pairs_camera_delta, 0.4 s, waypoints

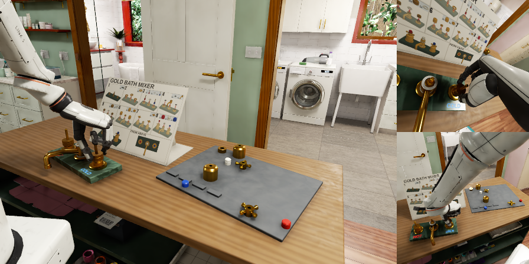R -340 68 871, -2 93 37, 86 -17 48, 13, tips 9 42 177, 34 89 179, 9 63 98, -14 59 88, -31 58 79. Base. Camera 464, 2 -93 -36

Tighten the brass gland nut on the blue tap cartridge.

position x=+0 y=+1 z=+0 rotation rx=-0.1 ry=+0.0 rz=+0.0 grip=-10 thumb thumb_x=+17 thumb_y=+13 thumb_z=-5 index index_x=-10 index_y=-14 index_z=-5 middle middle_x=+0 middle_y=+0 middle_z=-1 ring ring_x=+0 ring_y=+0 ring_z=+0 little little_x=+0 little_y=+0 little_z=+0 | base forward=+0 left=+0 turn_left=+0.0
